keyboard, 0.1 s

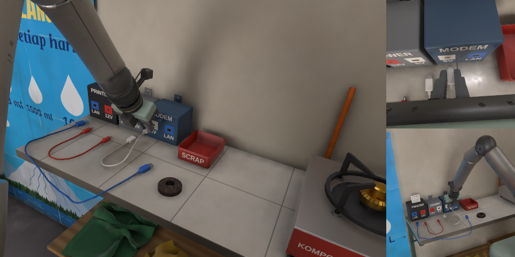R -101 402 723, 26 82 51, 89 0 -45, 13. Camera 464, 4 48 88, 100 -8 0

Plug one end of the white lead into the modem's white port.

> d1 w3 x12
